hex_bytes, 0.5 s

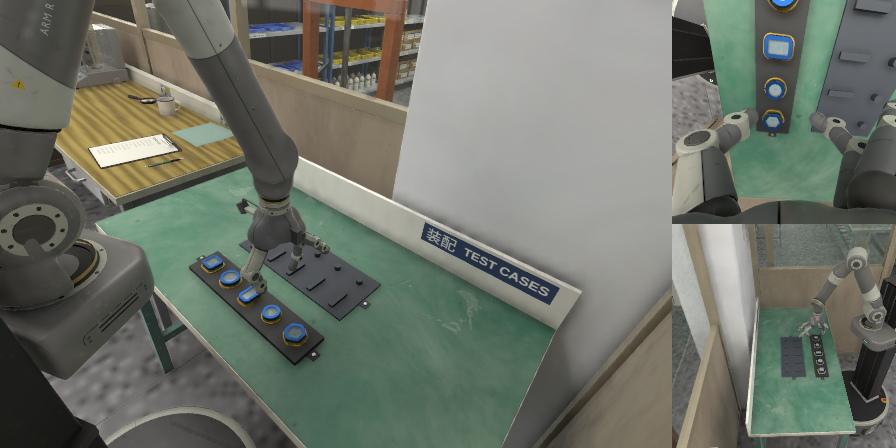R -93 552 568, 0 100 0, 62 0 78, 70, tips 0 -48 175, 30 125 157, 0 46 176, -30 124 157. Base. Camera 685, 4 58 81, 100 -6 0

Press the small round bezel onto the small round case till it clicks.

done
